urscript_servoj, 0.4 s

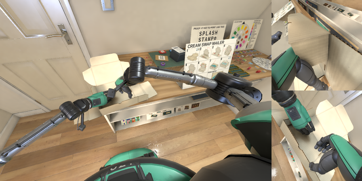R joints 66 42 -70 126 45 -85 41, 417 -50 921, -3 -18 -98, 84 53 -12, 44, tips 15 17 124, 21 76 126, 4 76 125, -12 77 122, -28 79 109. L joints 28 51 -52 116 31 -32 -50, 495 98 819, 79 5 -61, 0 100 9, 96, tips 14 15 121, 17 -107 122, 4 -88 124, -13 -91 121, -28 -100 105. Torso joints 260. Base. Head -14 45. Camera 123 -19 1307, 61 -17 -78, -24 -97 3
servoj([1.1492, 0.7254, -1.2176, 2.1961, 0.7916, -1.4829, 0.7175]) # right
rq_move(138) # right
set_thumb([0.015, 0.017, 0.124]) # right
set_index([0.021, 0.076, 0.126]) # right
set_middle([0.004, 0.076, 0.125]) # right
set_ring([-0.012, 0.077, 0.122]) # right
set_little([-0.028, 0.079, 0.109]) # right
servoj([0.4908, 0.8874, -0.9125, 2.0161, 0.5404, -0.5504, -0.8645]) # left
rq_move(0) # left
set_thumb([0.014, 0.015, 0.121]) # left
set_index([0.017, -0.107, 0.122]) # left
set_middle([0.004, -0.088, 0.124]) # left
set_ring([-0.013, -0.091, 0.121]) # left
set_little([-0.028, -0.100, 0.105]) # left
set_torso([0.260])
set_base([0.000, 0.000, 0.0000])
set_head([-0.2469, 0.7844])

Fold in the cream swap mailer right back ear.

servoj([1.0780, 0.6741, -1.2367, 2.1688, 0.7132, -1.5677, 1.0456]) # right
set_thumb([0.015, 0.018, 0.124]) # right
set_middle([0.004, 0.076, 0.126]) # right
servoj([0.4796, 0.8818, -0.9228, 2.0025, 0.5185, -0.5412, -0.8752]) # left
rq_move(51) # left
set_thumb([0.015, -0.005, 0.126]) # left
set_index([0.021, -0.094, 0.126]) # left
set_middle([0.004, -0.087, 0.125]) # left
set_ring([-0.012, -0.089, 0.121]) # left
set_little([-0.028, -0.094, 0.107]) # left
set_base([0.000, 0.000, -0.0004])
set_head([-0.2480, 0.7841])
